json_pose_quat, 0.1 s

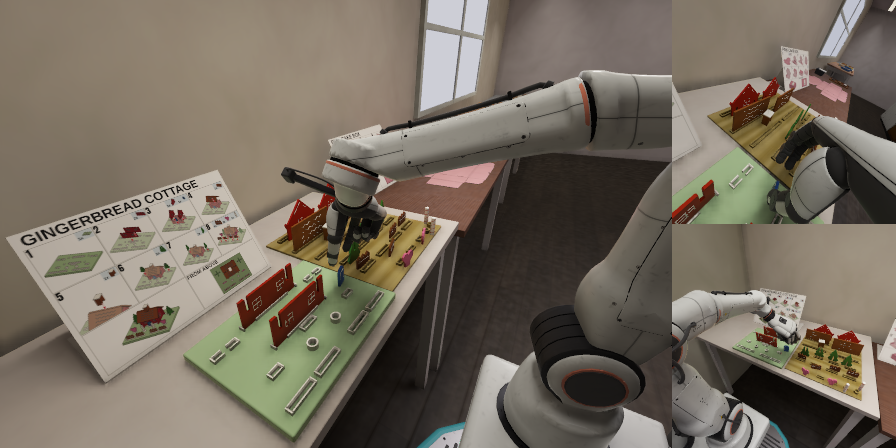R 524 -24 104, 24 6 -97, 25 -97 0, 45, tips 21 33 177, 34 99 178, 9 100 178, -14 57 94, -30 56 85. Base. Camera 177 470 482, 51 -73 -46, -83 -56 -5
{"arm": {"position": [0.524, -0.024, 0.104], "rotation": [0.014, -0.984, -0.127, -0.123], "gripper": 0.045, "thumb": [0.021, 0.033, 0.177], "index": [0.034, 0.099, 0.178], "middle": [0.009, 0.100, 0.178], "ring": [-0.014, 0.057, 0.094], "little": [-0.030, 0.056, 0.085]}, "base": [0.000, 0.000, 0.000]}

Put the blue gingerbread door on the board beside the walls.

{"arm": {"position": [0.516, -0.023, 0.101], "rotation": [0.018, -0.991, -0.060, -0.122], "ring": [-0.014, 0.057, 0.093], "little": [-0.030, 0.055, 0.084]}}
